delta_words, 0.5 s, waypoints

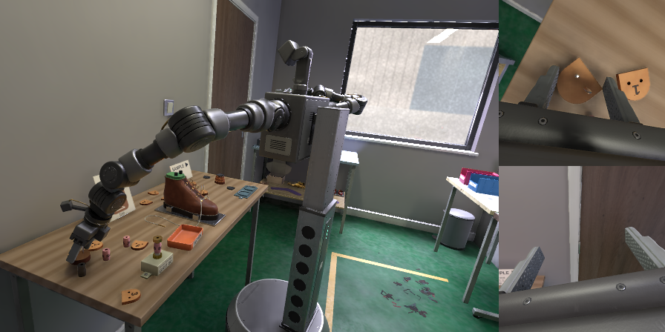R 163 -12 1835, -92 7 39, 36 -27 89, 110. L -462 503 718, -45 89 2, 4 0 100, 60. Base. Camera 544, 2 26 97, 100 -9 0

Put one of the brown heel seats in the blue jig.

R right 1 away 1 tipaway 0 L left 20 up 68 away 164 cw 32 close 9 B500500500
